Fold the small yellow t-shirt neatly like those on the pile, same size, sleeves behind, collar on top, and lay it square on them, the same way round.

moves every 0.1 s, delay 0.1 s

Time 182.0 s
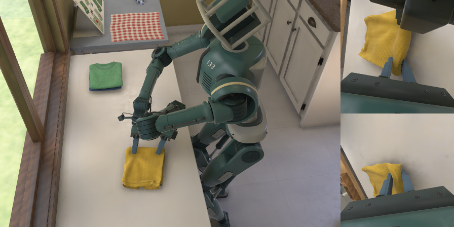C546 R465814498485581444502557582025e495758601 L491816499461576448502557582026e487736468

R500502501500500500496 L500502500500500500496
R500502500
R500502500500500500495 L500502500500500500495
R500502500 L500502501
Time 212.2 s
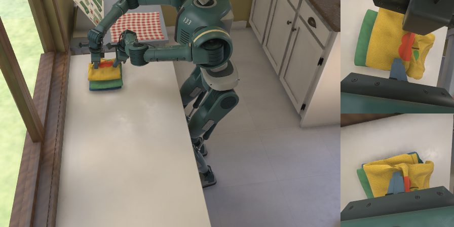C546 R404801631486599510484488598000e452730688 L428801635455589504483488598000e472728564

R499484502503500501500 L500484502503500500500e499489494
R500484501503500500500 L500484501503500500500e499490493
R501484498 L500484498
R501484495501500500500 L501484495
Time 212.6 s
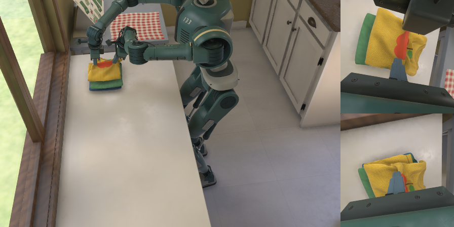C546 R404794632485598514484483597000e451726687 L427794635454589508484483597000e471723561

R501482491 L501482491
R501482487 L501482488
R501482485 L501483486
R502484486 L502485486
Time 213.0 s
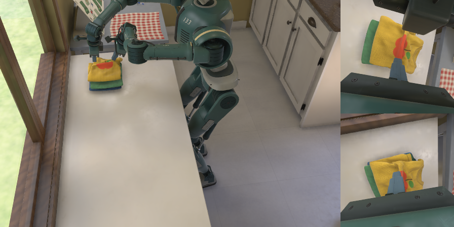C546 R404786628485598515484483597000e451722684 L428787631454589508484483597000e471719556

R501487489 L502488489
R501492492 L501491492
R501496496 L500496496
hold
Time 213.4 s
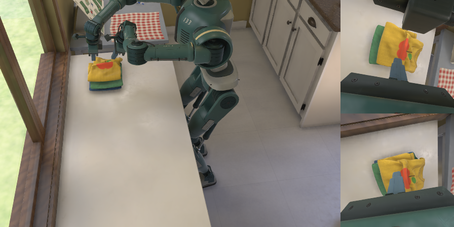C546 R405781624485598515484482597000e450721681 L429782627454589508484483597000e471717552

hold
hold
R500505500499500500500 L501504500
R500509500 L500509500499500500500
R500515500498500500500 L500514500497501500500e499504506
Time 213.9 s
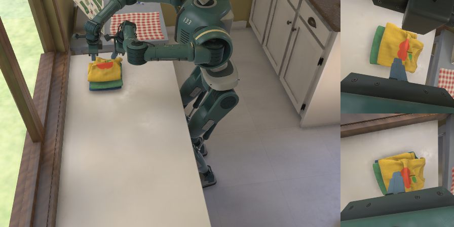C546 R405782623485598515484483597000e450721681 L429782627454589508483483597000e471717552

R500518500497500499500 L500518499496500500500e499504508
R500519500496500499500e501509504 L500519499497500499500
R500519500496500500500e501507505 L500519500497500499500
R500517500497500500500 L500516500497500500500
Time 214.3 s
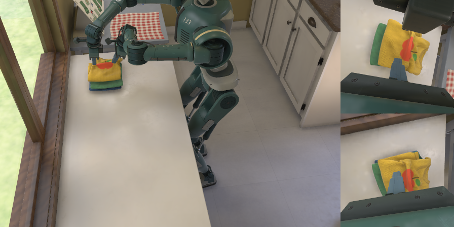C546 R405789623486598511484487598000e450724682 L429789627455589504484487598000e471719555

R500515500497500499500 L500515499496500500500
R500514499497500500500 L500513499497500500500
R500513499497500500500 L500513499497500499500
R500513500498500500500 L500513499
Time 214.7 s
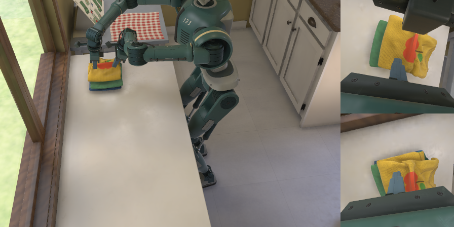C546 R405795623487599506484492598000e451727683 L429796627455589500484492598000e471723558

R500512500498500500500 L500512500499500500500
R500512500 L500511500499500500500
R500510499499500500500 L500511500
R500509499 L500509499499500500500
